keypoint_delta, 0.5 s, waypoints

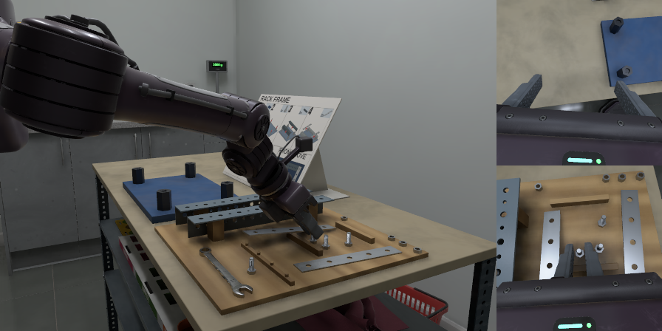R 118 272 719, 57 76 30, 46 0 -89, 16. L -434 92 1278, 55 82 16, 27 0 -96, 110. Base. Camera 309, 0 20 98, 100 1 0

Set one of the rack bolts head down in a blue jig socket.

R499501500506499492498499508 L500500500 B500500500
